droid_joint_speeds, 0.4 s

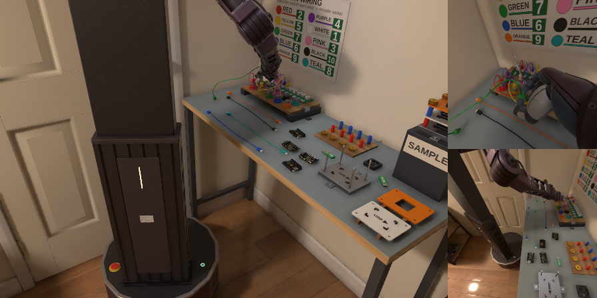R joints -37 38 15 83 102 -12 0, 302 -438 952, 52 47 -72, 62 -78 -7, 3, tips 14 28 91, 15 49 92, 6 38 53, -9 36 47, -18 35 43. Torso joints 926. Base. Camera -1058 -228 1446, 85 -4 -53, -4 -100 1

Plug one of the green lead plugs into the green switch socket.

[0.57, -0.39, 0.33, -0.58, 0.12, -0.11, -0.50, 1.00, 0.000, 0.000, 0.000, 0.000, 0.000, 0.000, 0.000, 0.000, 0.000, 0.000, 0.000, 0.000, 0.000, 0.000, 0.000, 0.000, 0.000, 0.000, 0.000]
